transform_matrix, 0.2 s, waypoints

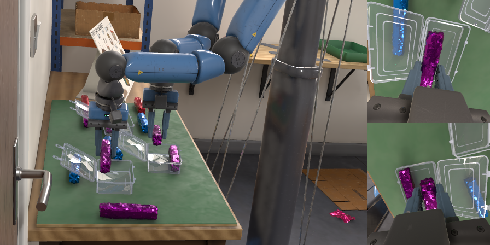R 391 124 111, 3 10 -99, 95 -31 0, 28. L 562 212 106, -2 -10 -99, -97 26 0, 28. Base. Camera 937 1492 639, -39 -86 -32, -92 38 10
right matrix: 0.312 0.949 0.035 0.391 0.944 -0.314 0.097 0.124 0.103 0.003 -0.995 0.111; gripper: 0.028
left matrix: -0.256 -0.966 -0.024 0.562 -0.961 0.257 -0.100 0.212 0.103 -0.002 -0.995 0.106; gripper: 0.028
base: 0.000 0.000 0.000

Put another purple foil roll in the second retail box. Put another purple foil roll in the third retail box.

right matrix: 0.312 0.949 0.035 0.391 0.945 -0.314 0.096 0.124 0.102 0.003 -0.995 0.112; gripper: 0.025
left matrix: -0.256 -0.966 -0.024 0.561 -0.961 0.257 -0.100 0.209 0.103 -0.002 -0.995 0.103; gripper: 0.025
